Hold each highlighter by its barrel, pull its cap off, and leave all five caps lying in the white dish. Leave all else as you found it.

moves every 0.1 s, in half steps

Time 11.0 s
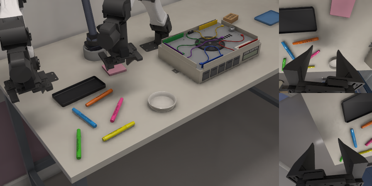C537 R411683489501600501587498549075 L478683533498600500588501548075

R500500500500500500465 L500500500500500500460
R523500501495498496500 L500494493495496506460
R559502499489492491500 L497486485488490514468
R590512499483488490500 L495482476481486521500
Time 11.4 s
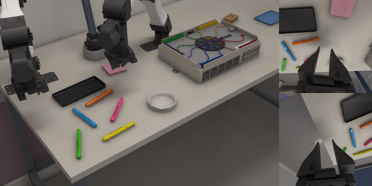C537 R413683489502600500586498551040 L478684532498600500587502549034

R612524498481484491500 L496476468476482528500
R617534494480486492500 L493466460471480531500
R616538490478490494500 L490464455466480532500
R615544485477490492500 L488468457468482531500
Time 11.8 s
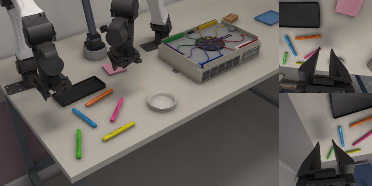C537 R430686490507599492579500561040 L479683530489599492583514554034

R617552487478490494500 L487474458471482531500
R612558488478490494500 L488474457471482531500
R607560487477490492500 L489472454471482531500
R591562483480490492500 L490470455470482530500
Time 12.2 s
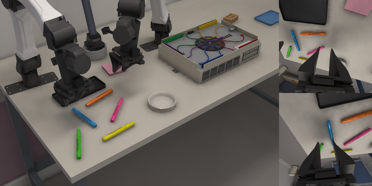C537 R447692490512598484573502568040 L479683526480596482577527558034

R570562481481490494500 L490468455470484530500
R548556480485492496500 L491468460473488524500
R529546482487494499500 L491470467480490520500
R515534487490496500500 L491470474
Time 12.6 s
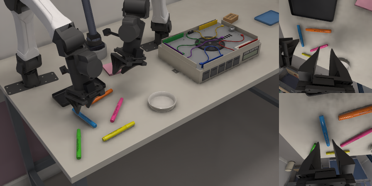C537 R453697488516597480570504571040 L479682523474593474572537559034

hold
hold
hold
R500520500
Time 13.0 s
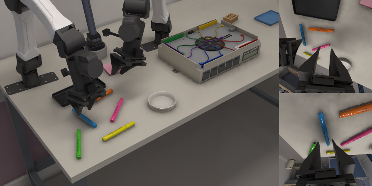C537 R455698487517596477570504571040 L478681521472592472571539559034

R503532500501500504500
R507548503501502504500
R507560503501504504500
R508568504
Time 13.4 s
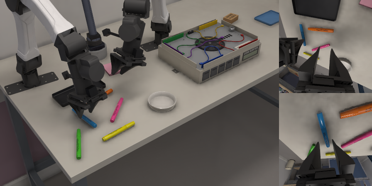C537 R455701487517596477570504571040 L478681521472592472570539559034

R506562501
R508550497
R506536495
R505526496
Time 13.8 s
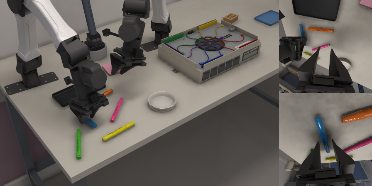C537 R456707487516596478571504571040 L478681521472592472570539559034

hold
R502522499498502501460
hold
hold
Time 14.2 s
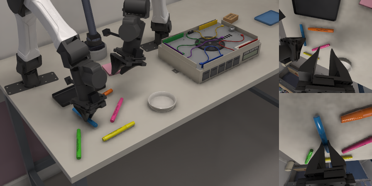C537 R457707487517596478571504571014 L478681521472592472570539559034

R498522497
R501502494497504500500 L500476493488496511500
R506466491498504494500 L503470483481492519500
R517442493506506491500 L507464475473488527500
R533432498516510488500 L509456464466484535500
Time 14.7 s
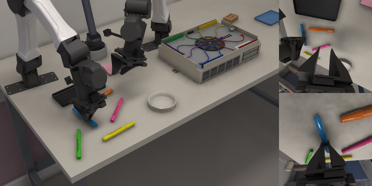C537 R456706487517596478571503570014 L479682521470590470568543559034

R562426507524510482500 L504450455459484539500
R585436518532512479500 L498448450455484543500
R593460533540512481500 L493450446453486544500
R596482544547512483500 L492454444453486544500
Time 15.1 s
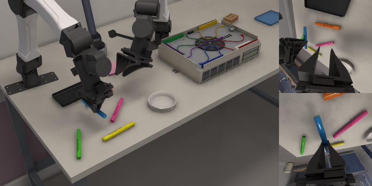C537 R467694484527595483573492568014 L481680518461581456557559558034

R600488549549514482500 L492466444459488539500
R607484548548514480500 L490486445469490532500
R605482545543514481500 L486490446476494525500
R594484538537512483500 L480482448480498520500
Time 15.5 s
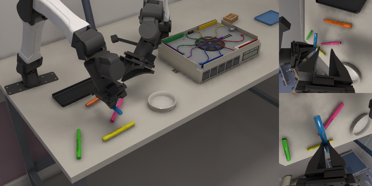C537 R481692488535594497575474561014 L481680512454569444545573552034

R573488533531508488500 L478484456483500515500
R551494530
R535498524 L486498478
hold
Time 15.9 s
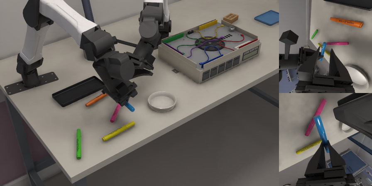C537 R490690490541591504574464556014 L479679508451563440542577547034

hold
hold
R509504513508502501500
hold
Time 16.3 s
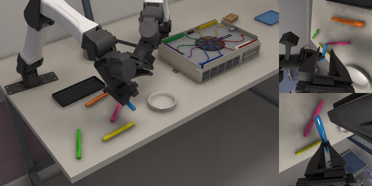C537 R490690490541591505575463555014 L479678508451563439542578547034

hold
L492510471497496502500
L489522454494494502500
L486532443
L483534439
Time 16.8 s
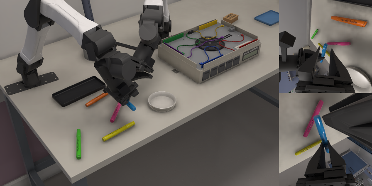C537 R490690490541591505575463555014 L479681506451563439541578547034

L481522447493494500500
L482508454
L484498465
hold
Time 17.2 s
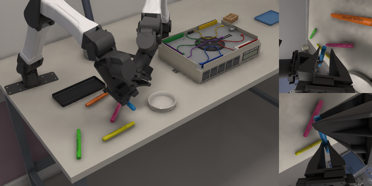C537 R490690490541591505575463555014 L477685502452563439542578547034

hold
L495496476496496501466
hold
hold
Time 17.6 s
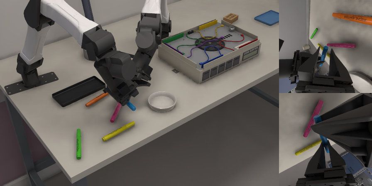C537 R490690490541591505575463555014 L477685501452562438541578546034

hold
hold
hold
hold
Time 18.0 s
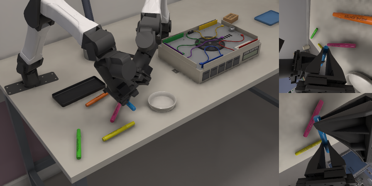C537 R490690490541591505575463555014 L477685501452562438541578547013

hold
R512502506504500499500 L492502486497498502500
R524492482494502492500 L475506513505508506500
R540480453480504482500 L457514543514518512500
R560466422467506472500 L438518572522528516500
R578452394455508461500 L420522598530538520500
R593438373444510454500 L407522617538544525500
R608426352434512447500 L395520635543550528500
R618414335428514441500 L389520650550556531500
R626404322423516435500 L381520663553560533500
R624402324423516435500 L382520665553560533500
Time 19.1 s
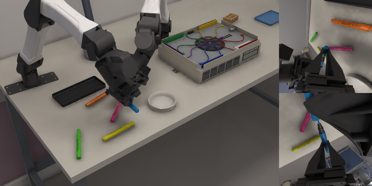C537 R493690485544590497575465556014 L473684505446562443541578547013

hold
hold
hold
R473484493490502507500 L535494504506498491500
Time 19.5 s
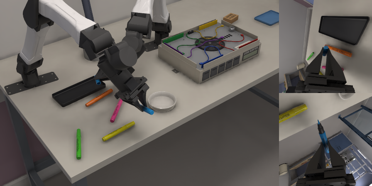C537 R505681469562575475569463562014 L460685520430563466543575549013

R425498520495498524500 L571480483498492477500
R391506537497496534500 L610476472496486464500
R363510553498494541500 L641472462493482453500
R352510555496494542500 L657478468494482448500
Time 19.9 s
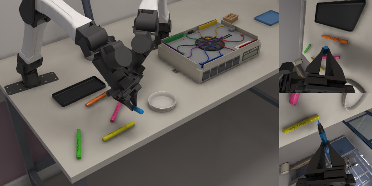C537 R494683474553581477572471563014 L473685516441571462549569554013

R353512550495494541500 L663492483502484444500
R352518545495492541500 L664510495509484441500
R353524540495492541500 L662522499514486441500
R355526536493492542500 L662526499515486439500
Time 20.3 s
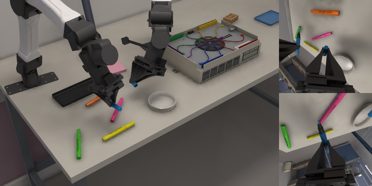C537 R477686481540589478574484566014 L495685512463583459558555560013

R360528535493492542500 L662528499515486439500
R366530533493492542500 L655540499515486442500
R375534529494492539500 L643554503517488445500
R402538514491492531500 L618570506517490455500
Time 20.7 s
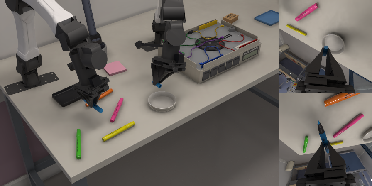C537 R461692487524595478573497568014 L515688510487590459563539567013

R430540499489494523500 L591576503514494465500
R456540490490496517500 L563566501508496474500
R477538485493496510500 L540554501
R489528481492498506500 L524544500
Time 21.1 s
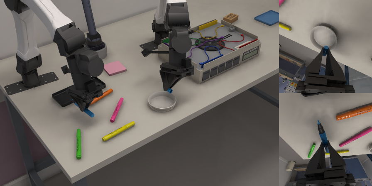C537 R454697488517596478571503570014 L523694511498593463565530570013

L517536500
hold
hold
R492532489 L504544505505506496500
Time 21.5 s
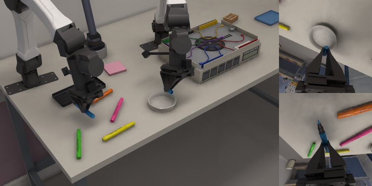C537 R455698488517596477571504570014 L524695511499592462565530570013

R492548486 L496558508506510498500
R495562486498500504500 L490572510507512500500
R495570486 L485576511507512503500
R495562486 L487568507
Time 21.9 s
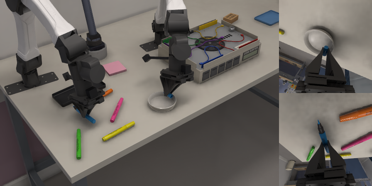C537 R455704487516596477571504570014 L523701512498594465567528569013

R498550484497500502520 L491554501501508502510
L492538496500508503508
hold
L494528499501506502500
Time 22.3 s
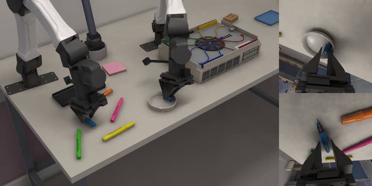C537 R455707487517596477571504570034 L523704512497593464568528568021

R496514488496500501500 L494522502
R499482486494504499500 L496486498498504501500
R503448483492510496500 L498448494494504502500
R500434473494520499500 L494420492492506503500
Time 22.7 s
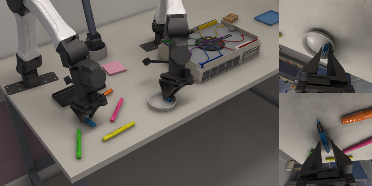C537 R455707487517596477571504570034 L523704512497593464568529567021

R496426461498530501500 L485400489493510507500
R493424443497540500500 L461406481493518515500
R485438432498550501506 L436426480496526525513
R474462430502554506500 L413444479498534531500
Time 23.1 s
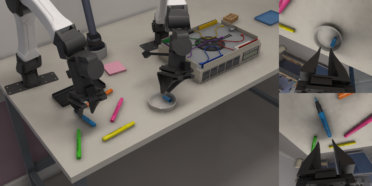C537 R457695478517594472581503558040 L520692507490591460570535563034

R473482428506558508500 L395460478500538537500
R473496426509558509500 L385478475501540539500
R476502423507560507500 L382492474502540540500
R478506422505558506500 L386496469499540540500
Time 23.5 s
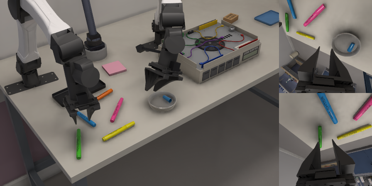C537 R455693467509595470593503537040 L506687501470586459572548550034

R481512422504554505500 L390492461494540539500
R486522423501546502500 L402490457490536537500
R490532428498536501500 L416490462491530531500
R488542449500526503500 L438496473492522523500
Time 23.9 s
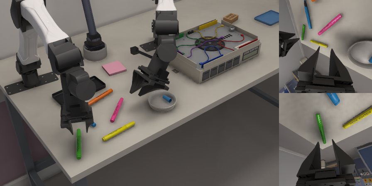C537 R454694457505595469598502520040 L494685496454580461570560539034

R486546473504518505500
R491538484
R495526486
hold
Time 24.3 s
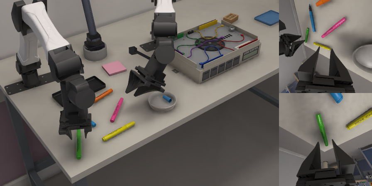C537 R453698456502596471599503515040 L491684495448577463568564536034

L489506488
R493520487
R491536487500504503500
R488556487502502503500
R486572488505500504500
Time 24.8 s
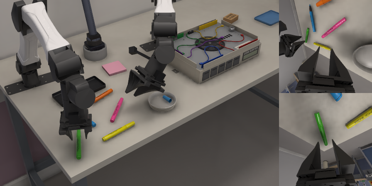C537 R454699455503595470599502515040 L490684496448577463568564535034

R486584491508500504500
R488580494508498501500
R493564493
R495546494
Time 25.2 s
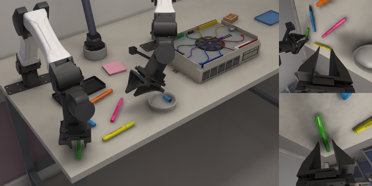C537 R452707454501596472599503514040 L490684495448577463568564535034

hold
hold
R499532496502498499460
hold
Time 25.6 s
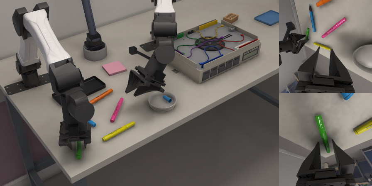C537 R453707454502596473599502515033 L490684495448577463568564535034

R496532495
hold
R496524498503500500500 L489506488495508504500
R499484496500500497500 L474498492499512508500
R505442494497500492500 L461490494501520514500
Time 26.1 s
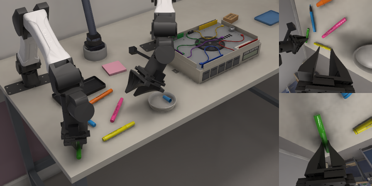C537 R453707453502596472599502515014 L490684495447576463568564535034

R514420499500504483500 L445484493501524522500
R527406510503508473500 L434484498503528525500
R545410532507508465500 L431490501504530526500
R556420553512508462500 L430498496504530526500
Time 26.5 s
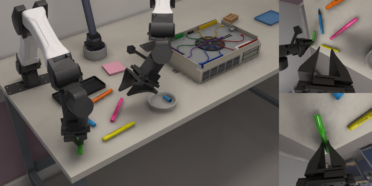C537 R455701455507596474599497515014 L484679492438570465565571526034

R570432555512506459500 L434506494506526525500
R579446554512504455500 L436514494508520521500
R581458557514504455500 L447518492506514518500
R581464557514504455500 L459518491502510513500
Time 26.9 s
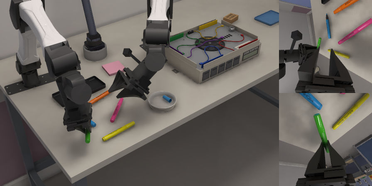C537 R462695459520595477598482512014 L477679489429564470561577520034

R581462550511504460500 L471516491501506509500
R578460542507504465500
R568456532502502472500 L487508489
R554458523
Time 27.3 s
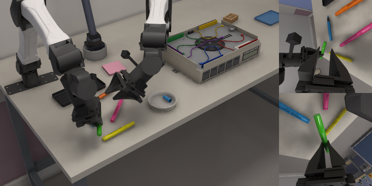C537 R470693466532593483595469509014 L474680489427562472559579518034

R538464515
R524468510498502487500
hold
hold
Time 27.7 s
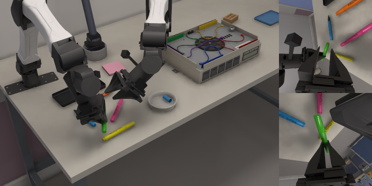C537 R474692467536592483593465508014 L474679488426561471559579517034

L479526488501502504500
L469538481497504507500
L461550474
L457558467
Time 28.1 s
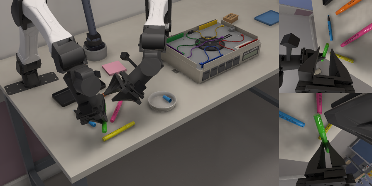C537 R474692468536592483593465508014 L473680488426561471559579517034

L461554467498500504500
L469542468497498500466
L480528475
hold
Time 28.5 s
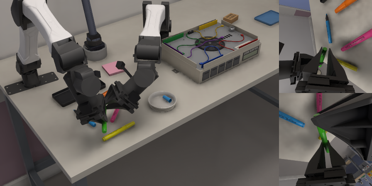C537 R474692467536592483593465508014 L468687485425560473558580516013

hold
R514474502496500491500 L493516487500498500500
R512474472486504491500 L487508512508502504500
R509472434474508492500 L478498541520508508500
R510462399460514489500 L468494565531512512500
R514448369448518486500 L459494587541516515500
R518436344437522484500 L450494605550520518500
R520424323427526481500 L445492622559522519500
R520412303419530477500 L442490634565524522500
R519402288412532477500 L439488643569526524500
R519400288 L438488646572526524500
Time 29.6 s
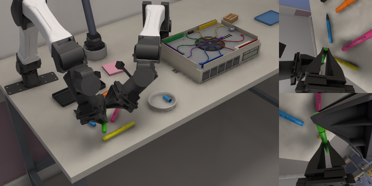C537 R473692465535591480594465507014 L467687486425560474558580516013

R520400293415532475500
hold
R510450429
hold
